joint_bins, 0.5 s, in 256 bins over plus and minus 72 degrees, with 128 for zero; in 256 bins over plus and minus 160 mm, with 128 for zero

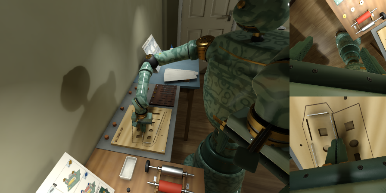R joints 77 42 -97 93 98 -85 24, 474 -219 57, 0 0 -100, 83 -56 0, 2. L joints 140 50 -113 97 160 -123 85, 451 291 443, 0 0 -100, 0 -100 0, 110. Torso joints 354. Base. Camera 678 357 762, -30 -74 -60, -90 43 -8

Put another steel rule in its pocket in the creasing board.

125 127 128 125 125 131 126 0 128 128 128 128 128 128 128 255 128 128 128 128
